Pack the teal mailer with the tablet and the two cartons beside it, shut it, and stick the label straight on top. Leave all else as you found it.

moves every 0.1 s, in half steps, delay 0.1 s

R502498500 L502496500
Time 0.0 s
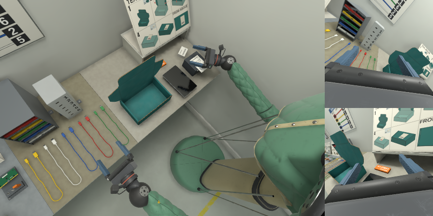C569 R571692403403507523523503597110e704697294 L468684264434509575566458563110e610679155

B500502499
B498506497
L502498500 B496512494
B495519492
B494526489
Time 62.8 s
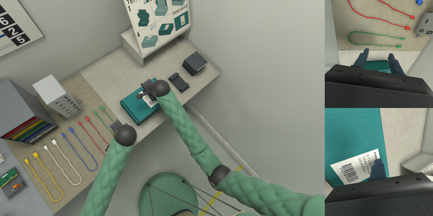C569 R505717352468588535440453565000e598696235 L473713294473591530439459568056e449687159

hold
hold
R503504497
R508492490
R516482482
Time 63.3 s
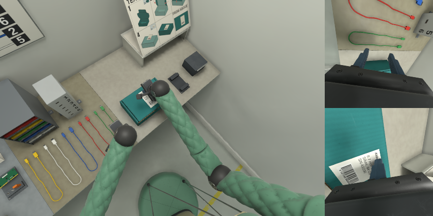C569 R505718352468588535440453565000e598696235 L473713294473591530439459568056e449687159

R532484468e523506483
R540494458e533510472
R530510469e524506480
R511518487
R502512500
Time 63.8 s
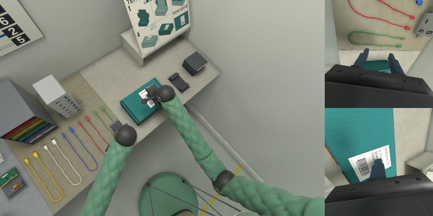C569 R511717345468588535440453565000e605698228 L473713294473591530439459568056e449687159

hold
hold
R502502500
R507492494
R515482484
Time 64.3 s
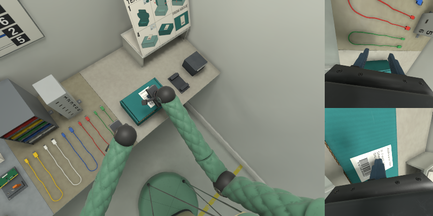C569 R512718344468588535440453565000e605698228 L473713294473591530439459568056e449686160

R530484469
R540494458
R530510469
R512518489
R502514500
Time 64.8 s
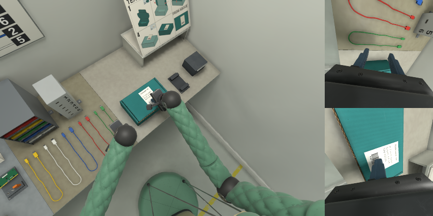C569 R517717338468588535440453565000e610699221 L473713294473591530439459568056e449686159

hold
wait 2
R502504502
hold
hold
R504476501
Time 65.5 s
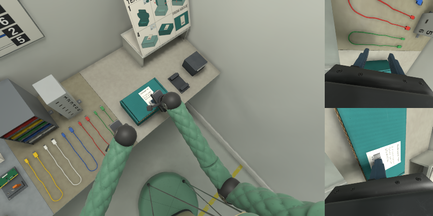C569 R518718337468588534440453565000e610699221 L473713294473591530439459568056e449686160

R511450502500500500525e499498521
R540430503
R575428504500500500540
R595434503500500500529 L503496497500500500500
R601440504500500500529
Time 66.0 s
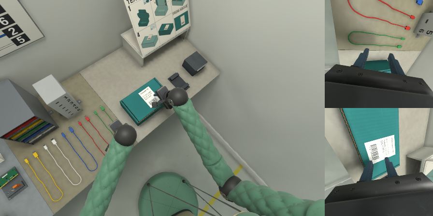C569 R525707338468588534440453565041e614700223 L473713294473591530439459568056e449687160

R589452503e548498512
R570462503e540498514
R542476503
hold
hold
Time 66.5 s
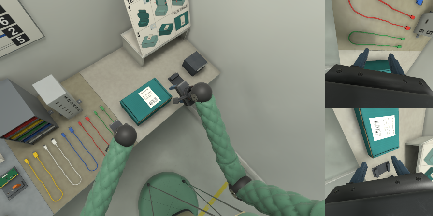C569 R545696339468588534440453565070e625699224 L473713294473591530439459568056e449686159

hold
hold
hold
hold
hold
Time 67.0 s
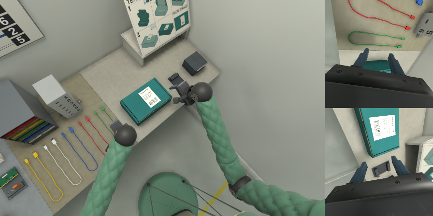C569 R545695339468588534440453565070e625699224 L473713294473591530439459568056e449686159

hold
hold
hold
hold
hold
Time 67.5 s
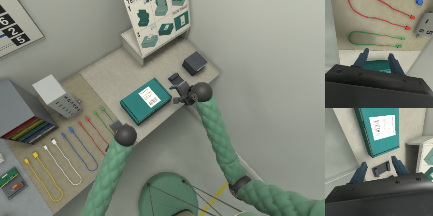C569 R545695339468588534440453565070e625699224 L473713294473591530439459568056e449686159

done
